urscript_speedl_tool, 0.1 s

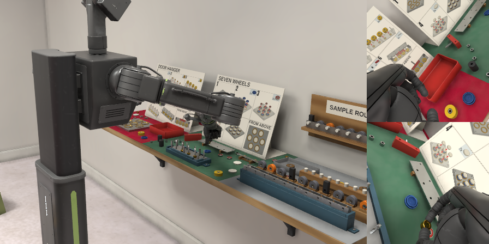R 111 582 1770, 1 100 -1, 35 1 94, 4, tips 14 26 90, 15 48 92, 5 37 55, -9 35 50, -18 34 45. L -231 490 2052, 0 100 -1, -95 0 -32, 12, tips 14 -22 91, 14 -56 91, 6 -37 62, -8 -34 56, -19 -34 49. Base. Camera 640, 0 27 96, 100 -1 0

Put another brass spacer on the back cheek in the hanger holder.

speedl(in_tool([0.225, -0.029, -0.028, -0.01, 0.00, 0.33]), a=5) # right
rq_move(255) # right
set_thumb([0.000, 0.000, 0.000]) # right
set_index([0.000, 0.000, 0.000]) # right
set_middle([0.000, 0.000, 0.000]) # right
set_ring([0.000, 0.000, 0.000]) # right
set_little([0.000, 0.000, 0.000]) # right
speedl(in_tool([-0.003, 0.002, 0.001, 0.00, 0.00, 0.00]), a=5) # left
rq_move(215) # left
set_thumb([0.000, 0.000, 0.000]) # left
set_index([0.000, 0.000, 0.000]) # left
set_middle([0.000, 0.000, 0.000]) # left
set_ring([0.000, 0.000, 0.000]) # left
set_little([0.000, 0.000, 0.000]) # left
set_base([0.000, 0.000, 0.00])
